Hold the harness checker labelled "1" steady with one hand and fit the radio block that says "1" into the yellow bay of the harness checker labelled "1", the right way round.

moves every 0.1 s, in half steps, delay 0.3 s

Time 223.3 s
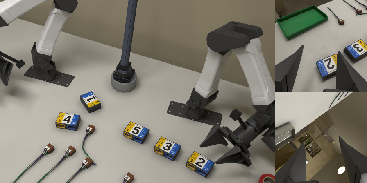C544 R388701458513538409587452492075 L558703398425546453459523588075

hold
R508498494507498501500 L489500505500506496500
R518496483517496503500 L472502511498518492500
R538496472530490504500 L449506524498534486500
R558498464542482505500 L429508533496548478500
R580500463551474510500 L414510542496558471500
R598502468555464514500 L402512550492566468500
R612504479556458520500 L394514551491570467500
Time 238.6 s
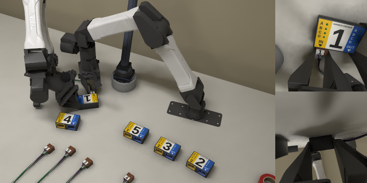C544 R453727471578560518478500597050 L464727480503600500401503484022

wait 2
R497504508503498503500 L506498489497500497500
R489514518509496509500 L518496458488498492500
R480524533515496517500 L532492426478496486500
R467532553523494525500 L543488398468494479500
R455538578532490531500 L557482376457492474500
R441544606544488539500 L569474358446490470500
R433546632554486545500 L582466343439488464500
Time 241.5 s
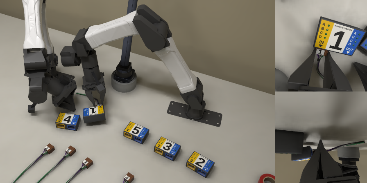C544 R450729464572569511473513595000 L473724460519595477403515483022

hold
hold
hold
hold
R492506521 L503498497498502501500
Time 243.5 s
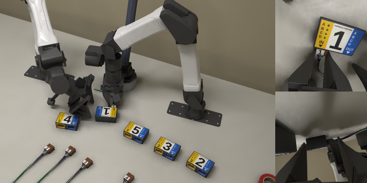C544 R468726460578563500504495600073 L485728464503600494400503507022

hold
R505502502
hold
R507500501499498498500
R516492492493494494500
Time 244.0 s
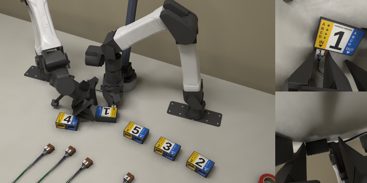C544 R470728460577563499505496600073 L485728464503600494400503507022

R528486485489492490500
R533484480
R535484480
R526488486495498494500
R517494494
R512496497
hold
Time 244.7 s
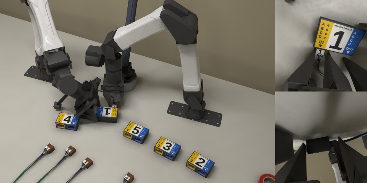C544 R474726457579561498502500600073 L486728464504600494400504506022

hold
R502498499499500498460
R504498498499500498460
R504498500500498500460
R502500504502498499460
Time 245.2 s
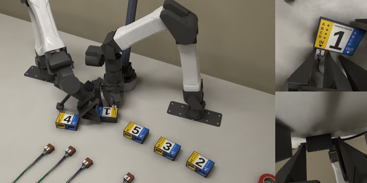C544 R475726457580560498503501600073 L485728464503600494400504506022

R502500504502498499490
R502500504502498499490
R502500504502498499490
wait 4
R499508531513494500500 L500492476493506503500
R494518562528490503500 L504486452484506503500
R488524594541486503500 L507480433475504503500
R482530627557482504500 L507474415465498501500
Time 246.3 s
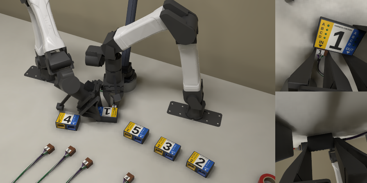C544 R475726456580560497503501600050 L486728464503600494400504507022

R478532658571478507500 L511466396453494499500
R472534683585476507500 L515460381445490499500
R466538683589484512500 L521460374443480500500
R465540681591490515500 L525458374443474500500
R472536687588484510500 L526458380444482497500
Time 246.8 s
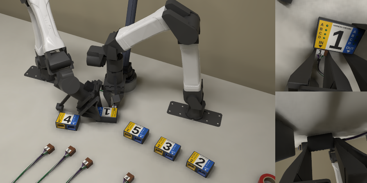C544 R474727457579561499501500600050 L485728463502600493401502510022

R478532695586474504500 L522458386445496495500
R482526700583466499500 L517460389446510492500
R487522705583462494500 L513458390445516490500
R481526703589472501500 L515458389445502495500
R474532697593482506500 L520458385445484499500
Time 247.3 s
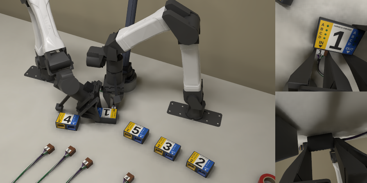C544 R474727456579561499499502600050 L485728462501600493401502513022

R468536693595490511500 L522460382445472501500
R464540689595494515500 L526460380445466501500
R468536693593486510500 L525460383444480497500
R477532698588476504500 L520458387445494495500
R482526704585468498500 L516460391446506492500
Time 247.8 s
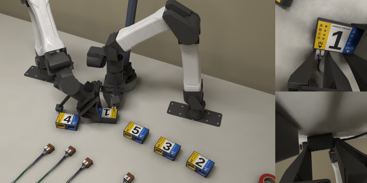C544 R474727456579561498502500600050 L485728461501600493400501508022

R485522705584464496500 L513460390445514490500
R480526701587470502500 L514460388445502495500
R473532695591480506500 L519460383445484499500
R467536691594490512500 L524460381445472501500
R464540689595494515500 L528460379444464502500
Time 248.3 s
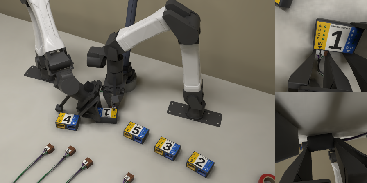C544 R474727456579561500499502600050 L485728462502600493401503515022

R468536693591486511500 L524460381444478497500
R475532699588474504500 L520458387445494495500
R480526705586468500500 L515458389446506492500
R486522707584464496500 L513460390445514490500
R479526703589472501500 L514460388445500495500
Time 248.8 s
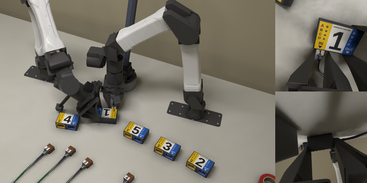C544 R474727456579561499502500600050 L485728461501600493400501509022

R472532698591480506500 L519460383445484499500
R468538693594488512500 L524460381444472502500
R465540690595494515500 L528460379444466502500
R469536695593486510500 L525460383444478497500
R476532701588476505500 L521460389444494493500
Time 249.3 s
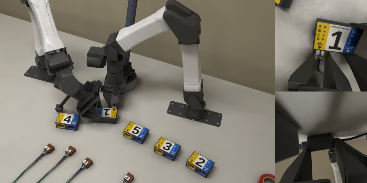C544 R474727456579561499501501600050 L485728461501600493401502511022

R482526704586466500500 L516460391446506492500
R487522705582462497500 L513460395445512490500
R483526693581472500500 L513462395446500494500
R480530677581482504500 L515464398451486499500
R483530658573486506500 L513468408458484500500
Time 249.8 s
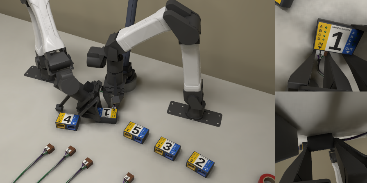C544 R475727457579561500499502600050 L485728462502600493401503514022

R486528641564486506500 L511472420462486500500
R486528636562486505500 L510474422
L510474421463490497500
hold
hold
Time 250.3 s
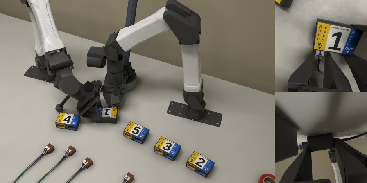C544 R475726456580561498501501600050 L485728462501600494401502512022

R481530668575480505500 L514466401453492498500
R473532693587478508500 L517460384446492497500
R466536692592486513500 L523460379444482497500
R462538689593492516500 L527458377442474498500
R468536693591486511500 L524458381444482497500
R477530698586474504500 L521458384444496493500
R482526704583466499500 L517458389445510490500
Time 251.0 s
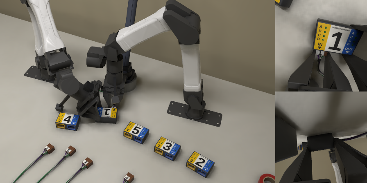C544 R474727457579561498502500600050 L485728461501600493401502510022

R487522706582462495500 L515460389445516490500
R482524704589470501500 L516460387445502495500
R476530696591480506500 L521460383444486497500
R470536692594488512500 L526460380443474500500
R466540688595494515500 L529460376443466500500
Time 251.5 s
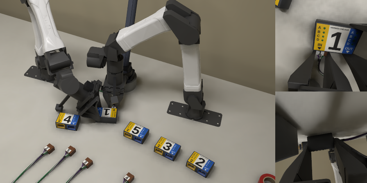C544 R474727457579561499499502600050 L485728461502600494401503516022

R471536690591484511500 L528460379443480496500
R478530695586474504500 L522458386444496493500
R485524701583466499500 L518458390443508491500
R487520706583462494500 L514460392443516491500
R483522702586470500500 L516458391444502493500
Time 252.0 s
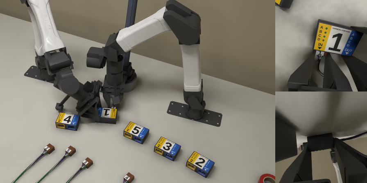C544 R474727457579561498502500600050 L485728461501600494401501511022

R478528695591480506500 L520458387444486497500
R472534692594488512500 L525458383444474497500
R466538688593492514500 L527460382443468500500
R471536690589484512500 L525460383443480496500
R478530695586474504500 L520460387444496493500
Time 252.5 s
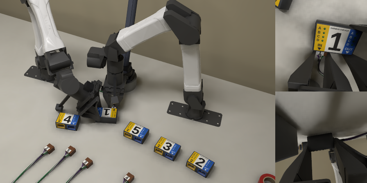C544 R474727457579561499502499600050 L485728461501600494401501511022

R485524701583466499500 L516460391443508491500
R488520704582462495500 L512460393445516490500
R484524699586470500500 L515458389444502493500
R477530693589480507500 L520458385444486497500
R470534688591488511500 L525458383445474499500
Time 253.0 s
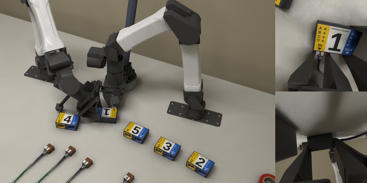C544 R474727457579561500500501600050 L485728461501600493401502515022

R467538685593492514500 L528458379445468499500
R470534688588484510500 L525458383443480496500
R477528693584474505500 L520458387444496493500
R483524697581466500500 L516458391445510490500
R488520702582462495500 L514458392445516490500
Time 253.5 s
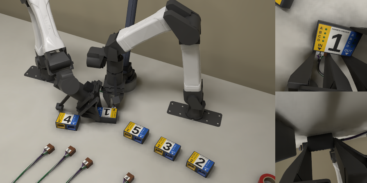C544 R474727457579561499502499600050 L485728461501600493401501510022

R483524697586470500500 L515458389444502493500
R477530693589480507500 L520458387444486497500
R470534688591488511500 L524458385445474499500
R465538686593494514500 L528458384445468499500
R470536688588486510500 L524458385443482496500
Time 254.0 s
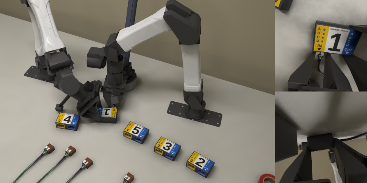C544 R474727457579561500500501600050 L485728461501600493401502514022

R477530693586476504500 L519458390444496493500
R481524698583466499500 L514458392444508493500
R485520701582462495500 L510458394445516490500
R481524698584470501500 L514458392444504493500
R474530693589480507500 L518458386444490497500
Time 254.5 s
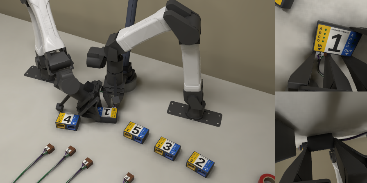C544 R475727457579561500500500600050 L485728461501600493401502514022

R466534688592490513500 L523458383445476499500
R462538685593494514500 L526458380445470499500
R467534687589486512500 L522458382444480497500
R476530692584476505500 L520458385444496493500
R481524698581468500500 L515458389443508491500
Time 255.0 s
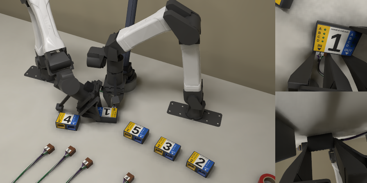C544 R474727457579561499502499600050 L485728461501600494401501511022

R487522700582464495500 L512458393445514490500
R481526696584470501500 L515458389444504493500
R474532693588478505500 L519460388444490497500
R471534690590484509500 L520460385444482497500
R470536688588486510500 L522460386444480497500
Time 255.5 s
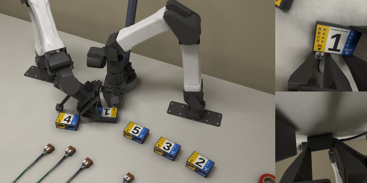C544 R475727457579561500500501600050 L485728461502600493401503515022

R473534680583482508500 L520460391447488496500
R479532668575480505500 L516464400452494496500
R483530644563482504500 L513472415458496495500
R486528617552484502500 L511478433468498497500
R491522590538488502500 L508482450477498498500
R494518564527492501500 L505488467484500499500
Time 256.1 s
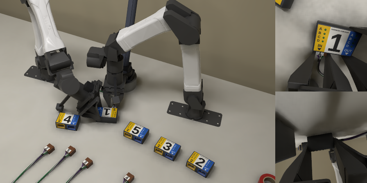C544 R475726457580560499502500600050 L485728461501600494401502512022

R500510538513496500500 L502492486493500499500
R502504514504500498500 L499494503502502499500
R501496493495502498500 L497496521511504499500
R501490478488504499500 L494498536516504501500
R502490475487504500500 L494498534516504501500
R502490479 L493498528
R499494489493502499500 L493498514507502501500
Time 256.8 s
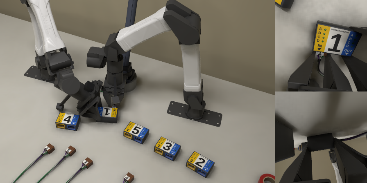C544 R475726456580560497503501600050 L486728463502600496401502513022

R500500500499498498500 L494496501501500502500
R501500502 L493496499499500503500
R501500502499498498500
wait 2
L494498501501500502520
L496490500
L505456502499502507500
R501500502499498498514 L522420501497502512500
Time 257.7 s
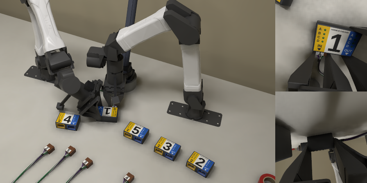C544 R475726456580560497503501600050 L486728463502600497401502513033

L546402481497500521500
R501500502500498500500 L566408463495500527500
R502502504501498511500 L583422451494500529500
R502504504503500521500 L586432447493500528500
R504502500504500531500 L576444454496498524500
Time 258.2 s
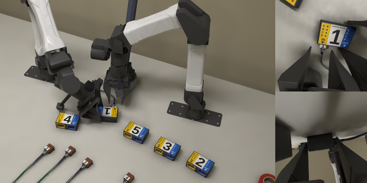C544 R475726456580560498502501600064 L491713461491599496401491513042

R506500499502500539500 L561458465496498520500
R508500498501500541500 L539476480
R506502499502500543500 L522490490
R504502500502500543500
R503500501504500542500
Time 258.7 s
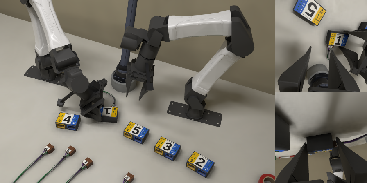C544 R476727457567574499502499600064 L504702453474596493404475513042

R503498501503500536500
R502498499502500528500
R502500499500500520500
R502500499501500513500
hold
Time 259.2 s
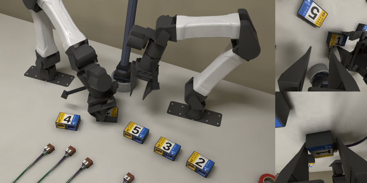C544 R476727457543590501502498600064 L506701452473596493404474513042

hold
R503500501
R503500501501500502460
R502500499501500502460
R499500498501502502460
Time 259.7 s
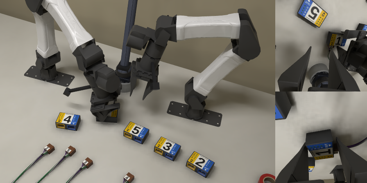C544 R477727457536593501502498600064 L506701452473596493404474513042

R500500500500500500490
R499500503500502500490
R493500508500508500490
R483500515500516500500
R473500523501526502500
R466500531501532502500
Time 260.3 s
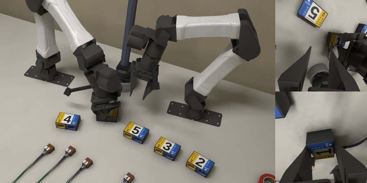C544 R476726457537593500505498600050 L506701452473596493404474513042

R462500533501538502500
R461500536501540502500
R460500534503540501500
R462500533503540501500
R463502535503538501500
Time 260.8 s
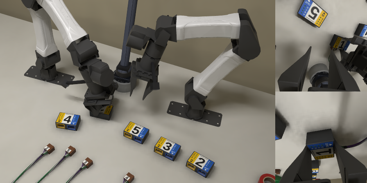C544 R470727462535593493527498596050 L506701452473596493404474513042

R460502534501540502500
R460502534501540502500
R462502533503538501500
R467502529503532501500
R475502523503526501500
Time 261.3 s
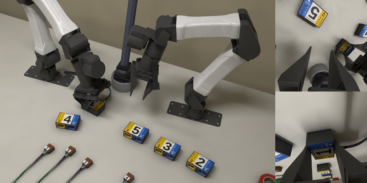C544 R462727469531594484554497584050 L506701452473596493404474513042

R483502515
hold
hold
hold
R495502504501502502522
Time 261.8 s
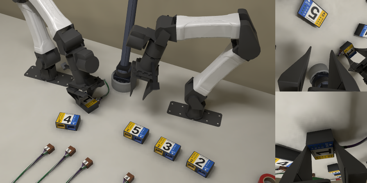C544 R458727473528594480567496574050 L506701452473596493404474513042

R495498504
R497480503
R496460502500500500500
R490434493
R478416486498498496500
R461410478498500496500
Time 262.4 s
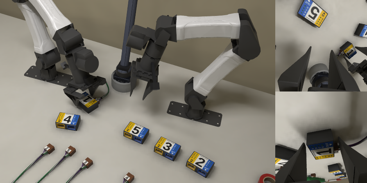C544 R457725473527594480567496574072 L506701452473596493404474513042

R449412475
R450426477
R458442482
R475464489
R489480494497500499500
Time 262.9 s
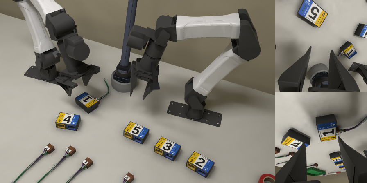C544 R450708469529594479567496574072 L506701452473596493404474513042

hold
hold
hold
hold
hold
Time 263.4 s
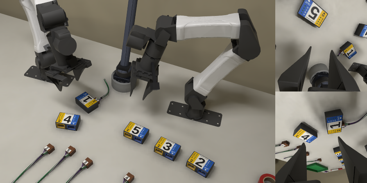C544 R446703467528594479567496574072 L506701452473596493404474513042

hold
hold
hold
hold
hold
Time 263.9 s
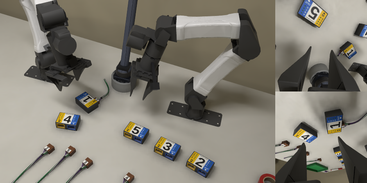C544 R446703467529594479567496574072 L506701452473596493404474513042

hold
hold
hold
hold
hold
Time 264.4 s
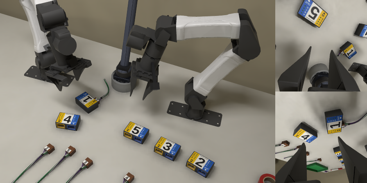C544 R446703467529594479567496574072 L506701452473596493404474513042

done
